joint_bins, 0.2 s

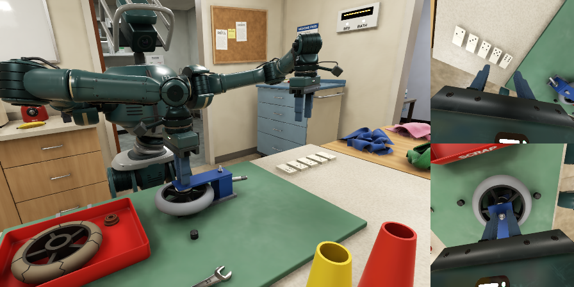R joints 104 18 -101 91 -77 83 -21, 460 -33 100, 0 0 -100, -100 -2 0, 20. L joints 106 65 -88 92 -83 106 -137, 459 386 194, 1 0 -100, 27 -96 0, 53. Torso joints 379. Base. Camera 970 -215 360, -83 46 -31, 49 87 -5

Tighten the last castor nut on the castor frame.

126 128 131 128 126 130 39 47 128 128 128 128 128 128 128 122 128 128 128 128
